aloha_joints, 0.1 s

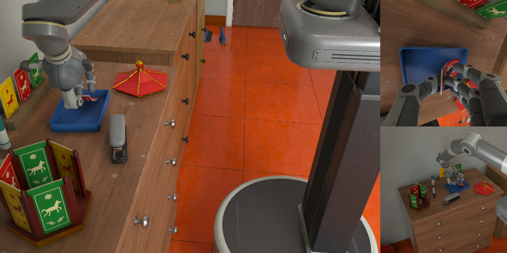R joints -37 63 -29 75 -15 62 89, 693 101 68, 4 -44 -90, 8 -89 44, 0, tips 0 -13 176, 30 28 178, 0 9 174, -30 28 178. Torso joints 814. Base. Camera 322 956 610, 6 -81 -59, -100 -8 1
[-0.652, 1.106, -0.512, 1.313, -0.270, 1.075, 1.551, 0.00, 0.000, -0.013, 0.176, 0.030, 0.028, 0.178, 0.000, 0.009, 0.174, -0.030, 0.028, 0.178, 0.814, 0.000, 0.000, 0.000]

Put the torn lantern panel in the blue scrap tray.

[-0.638, 1.101, -0.491, 1.323, -0.245, 1.044, 1.549, 0.00, 0.000, -0.009, 0.174, 0.030, 0.028, 0.178, 0.000, 0.004, 0.172, -0.030, 0.028, 0.178, 0.814, 0.000, 0.000, 0.000]
